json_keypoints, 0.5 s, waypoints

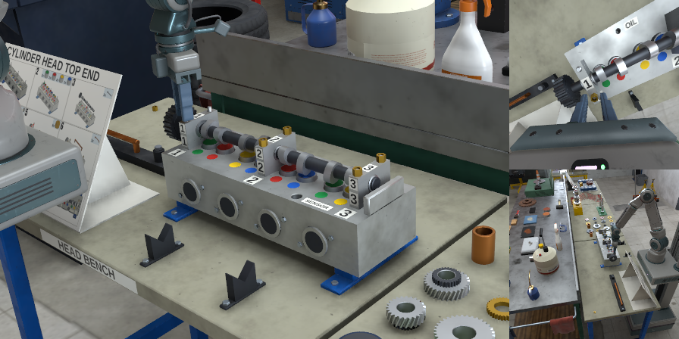R 375 -160 190, -1 1 -100, -37 -93 0, 23. Base. Camera -470 -1262 712, 61 67 -43, 71 -70 -9
{"arm": {"points": [375.6, -160.6, 310.1, 382.7, -139.8, 190.2, 366.6, -179.8, 190.0]}, "base": [0.0, 0.0, 0.000]}

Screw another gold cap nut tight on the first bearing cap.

{"arm": {"points": [374.9, -160.5, 309.9, 381.3, -144.1, 190.1, 369.0, -175.0, 189.8]}}
